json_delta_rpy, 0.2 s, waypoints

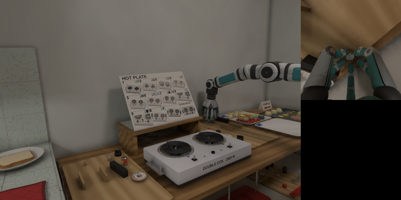R 843 0 39, 12 -1 -99, 98 -18 12, 36, tips 0 -26 147, 25 -8 146, 15 21 146, -15 21 147, -25 -8 147. Base. Camera -168 1035 446, 86 -48 -18, -49 -87 -5

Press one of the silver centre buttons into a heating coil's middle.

{"arm": {"position": {"x": 0.9, "y": 0.7, "z": -13.3}, "rotation": {"roll": 0.0, "pitch": 0.1, "yaw": 0.0}, "thumb": {"thumb_x": 0.0, "thumb_y": 0.6, "thumb_z": -0.8}, "index": {"index_x": 0.3, "index_y": -0.2, "index_z": 0.2}, "middle": {"middle_x": 0.7, "middle_y": -0.1, "middle_z": 0.3}, "ring": {"ring_x": -0.3, "ring_y": 0.2, "ring_z": 0.1}, "little": {"little_x": 0.5, "little_y": -0.4, "little_z": -0.4}}, "base": {"forward": 0.0, "left": 0.1, "turn_left": 0.0}}
